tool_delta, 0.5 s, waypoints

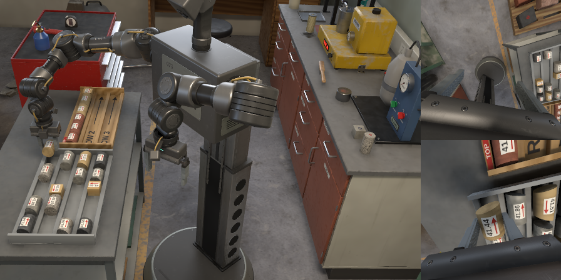R -611 1214 1486, 0 100 0, 100 0 4, 47. L -82 887 987, 0 100 0, -88 0 48, 110. Base. Camera 2128, 3 61 79, 100 -5 0

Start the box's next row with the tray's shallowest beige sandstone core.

R576576467500500500483 L500499500 B500500500
